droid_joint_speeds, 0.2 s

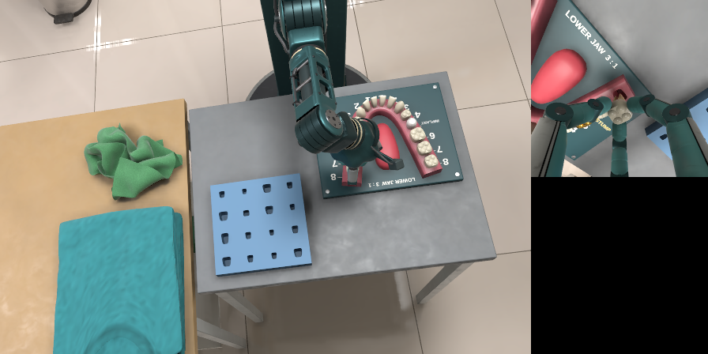R joints -7 17 87 41 -112 84, 445 111 89, 1 1 -100, 43 -90 0, 23, tips 0 -20 152, 16 10 152, -18 10 152. Torso joints 774. Base. Camera 868 64 1110, -36 -13 -92, -3 99 -12

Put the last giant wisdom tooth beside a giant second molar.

[0.00, 0.00, -0.05, -0.02, 0.00, -0.08, 0.94, 0.000, 0.000, 0.000, 0.000, 0.000, 0.000, 0.000, 0.000, 0.000, 0.000, 0.000, 0.000, 0.00]
